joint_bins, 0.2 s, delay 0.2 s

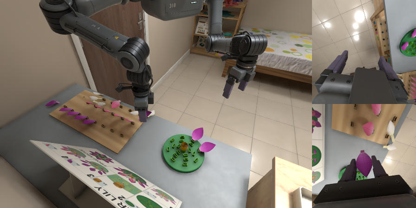R joints 62 73 -82 109 -75 -12 67, 372 -401 939, -3 2 -100, -84 54 3, 45. L joints 24 -13 -26 88 0 -115 28, 500 -4 991, 0 0 -100, 0 -100 0, 94. Torso joints 519. Base. Camera 800 -583 1421, -64 37 -67, 51 86 -2

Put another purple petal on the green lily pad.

152 106 102 118 132 135 74 117 128 128 128 128 128 128 128 255 128 128 128 128
